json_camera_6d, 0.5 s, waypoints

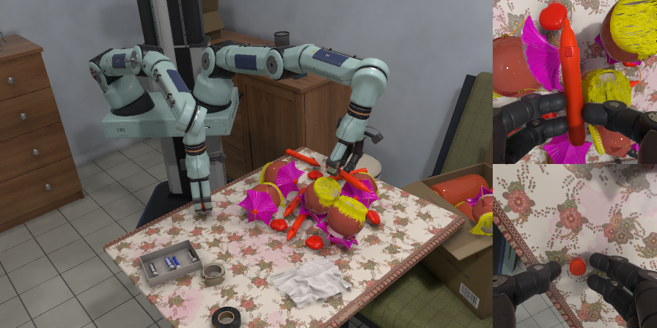R -132 115 1447, 8 86 50, 11 50 -86, 34, tips 0 -29 176, 15 28 178, -15 27 178. L 259 24 1329, -21 87 45, -59 25 -76, 14, tips 0 18 158, 15 -18 159, -15 -18 160. Camera 1562, -8 -86 -50
{"right": {"position": [-0.132, 0.115, 1.447], "rotation": [0.991, -0.120, 0.053, 0.106, 0.496, -0.862], "gripper": 0.034, "thumb": [0.000, -0.029, 0.176], "index": [0.015, 0.028, 0.178], "middle": [-0.015, 0.027, 0.178]}, "left": {"position": [0.259, 0.024, 1.329], "rotation": [0.779, 0.423, -0.463, -0.593, 0.253, -0.765], "gripper": 0.014, "thumb": [0.000, 0.018, 0.158], "index": [0.015, -0.018, 0.159], "middle": [-0.015, -0.018, 0.160]}}

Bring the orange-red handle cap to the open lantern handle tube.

{"right": {"position": [-0.131, 0.120, 1.450], "rotation": [0.991, -0.121, 0.053, 0.107, 0.494, -0.863], "gripper": 0.028, "thumb": [0.000, -0.025, 0.176], "index": [0.015, 0.023, 0.178], "middle": [-0.015, 0.022, 0.178]}, "left": {"position": [0.258, 0.023, 1.329], "rotation": [0.779, 0.418, -0.467, -0.594, 0.254, -0.763], "gripper": 0.000, "thumb": [0.000, 0.008, 0.152], "index": [0.015, -0.008, 0.154], "middle": [-0.015, -0.009, 0.155]}}
